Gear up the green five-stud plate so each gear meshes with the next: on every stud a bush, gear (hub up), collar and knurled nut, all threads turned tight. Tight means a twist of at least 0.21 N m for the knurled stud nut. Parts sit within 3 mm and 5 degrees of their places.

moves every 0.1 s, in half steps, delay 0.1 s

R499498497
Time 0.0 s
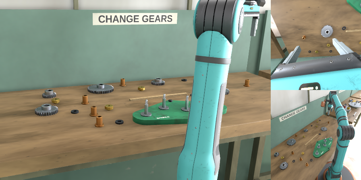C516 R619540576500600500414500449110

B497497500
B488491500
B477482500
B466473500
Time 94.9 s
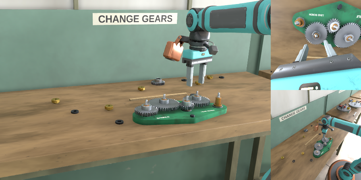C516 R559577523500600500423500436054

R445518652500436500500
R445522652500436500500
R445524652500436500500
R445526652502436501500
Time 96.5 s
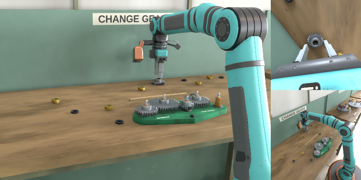C516 R532591598500600500516500401054

hold
R500512500
R502524501
R502532501
R500530500
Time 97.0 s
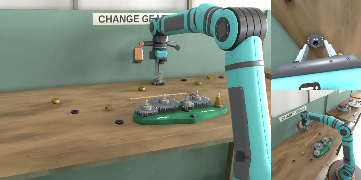C516 R532593598500600500516500401054

R501520498
hold
hold
R499500497500500500460
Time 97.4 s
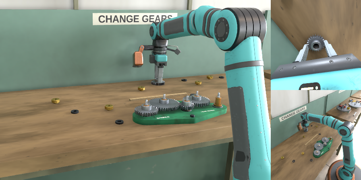C516 R532597598500600500516500401054

R499498497500500500460
R499498497500500500460
R501498498500500500467
hold
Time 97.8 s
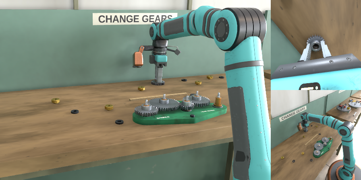C516 R532598598500600500516500401033

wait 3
R499482497
R502464494500504500500
R511436477500514500500
R529420449500528500500
R548422411502540501500
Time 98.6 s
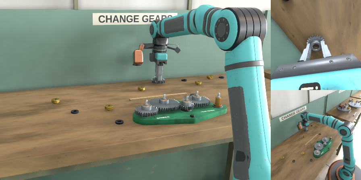C516 R533592597500600500512500401033

R566438380502548501500
R579456359500552500500
R584468350500554500500
R586474347498554499500
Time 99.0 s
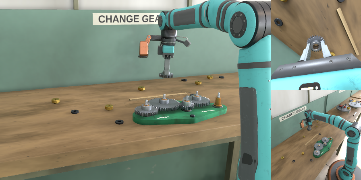C516 R543583579500600500486500401033

R584478346500554500500
R585478344500554500500
R587478345500554500500
R587478345498554499500
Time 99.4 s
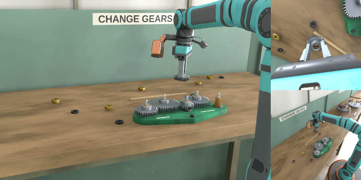C516 R555580558500600501461500408033

R586478347498554499500
R583478350498554499500
R580480355500552500500
R570484371501542498500
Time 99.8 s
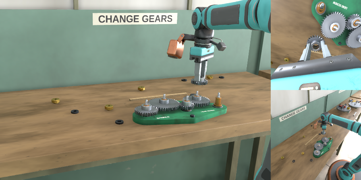C516 R571577531499600500433500426033

R559492392501532498500
R543502424
R527510453498510499500
R514510475
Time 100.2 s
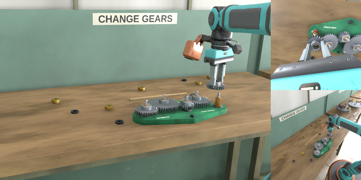C516 R579576516500600501421500438033

hold
hold
hold
hold
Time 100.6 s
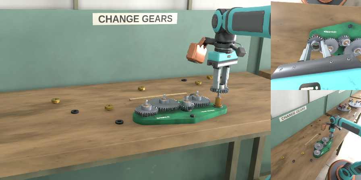C516 R581578513500600500420500440033

R501506498
R503514499
R503524499
R501530498
R501534498
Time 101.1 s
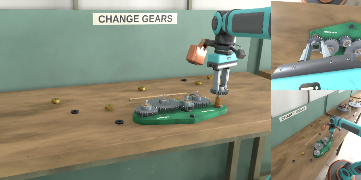C516 R581581513500600500420500440033

R501534498
R501536498
R501536498
R501532498
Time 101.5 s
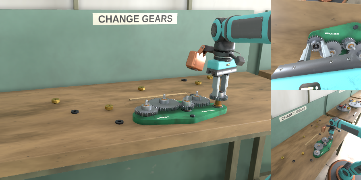C516 R581587513500600500420500440033

R501528498
hold
R501508498
R501504498
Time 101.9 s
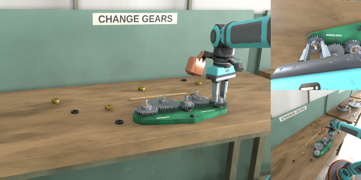C516 R581591513500600500420500440033

hold
hold
R501500498500500500510
R501498498500500500514
hold
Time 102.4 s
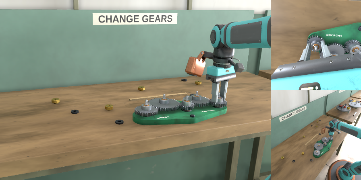C516 R581591513500600500420500440047

hold
hold
R501484498
R503466499500498500500
R503434503500490500500
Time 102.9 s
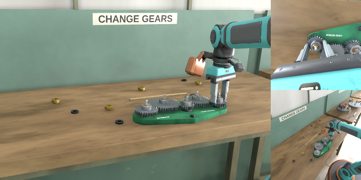C516 R581590513500600500420500440047

R507412516500480500500
R517418554500468500500
R531444596500460500500
R543476631500456500500
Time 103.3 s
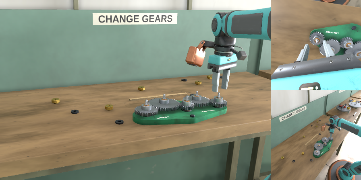C516 R582579516500600500426500433047

R549500648500454500500
R552514653500454500500
R551518655500454500500
R551520655500456500500
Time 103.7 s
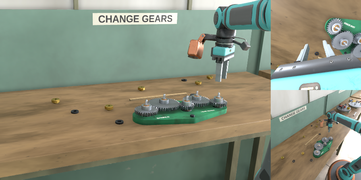C516 R589577538500600500445500417047

R549520655500456500500
R550520653502454501500
R550520653503454499500
R550520653503454499500
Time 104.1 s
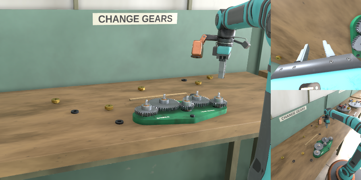C516 R597581566499600499470499405047

R549520655501454498500
R549520655500454500500
R549520655500454500500
R550520653502454501500
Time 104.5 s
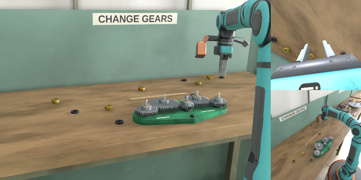C516 R604584588500600499492499400047

R548520652503456499500
R546520647503456499500
R544522640501460498500
R539524620501468498500
